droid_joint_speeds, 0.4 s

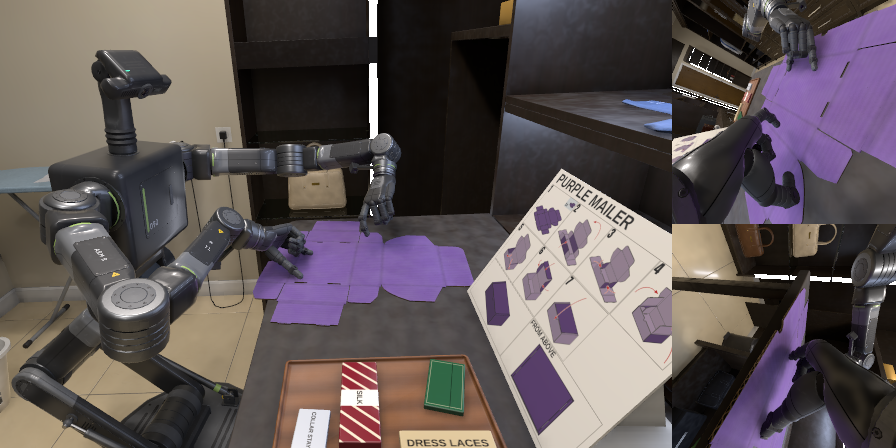R joints 79 42 -84 133 28 -56 -5, 448 -24 9, 79 -1 -62, 0 100 -2, 72, tips 14 -13 123, 12 106 123, 6 43 75, -10 40 66, -21 39 60. L joints 90 21 -65 44 111 -87 -96, 632 117 42, 26 -18 -95, 39 92 -7, 45, tips 16 -17 106, 25 -112 110, 6 -44 74, -10 -40 66, -22 -39 59. Torso joints 228. Base. Camera 665 -903 484, -14 91 -39, 99 13 -4

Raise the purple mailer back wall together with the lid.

[0.00, 0.00, 0.00, 0.00, 0.00, 0.00, 0.00, 0.40, 0.003, 0.003, -0.002, 0.000, 0.000, 0.000, 0.000, 0.000, 0.000, 0.000, 0.000, 0.000, 0.000, 0.000, 0.000, 0.00, 0.00, 0.00, -0.01, 0.00, 0.00, 0.00, 0.48, 0.000, 0.000, 0.000, 0.000, -0.015, -0.003, 0.000, 0.000, 0.000, 0.000, 0.000, 0.000, 0.000, 0.000, 0.000, 0.000, 0.000, 0.000, 0.000]
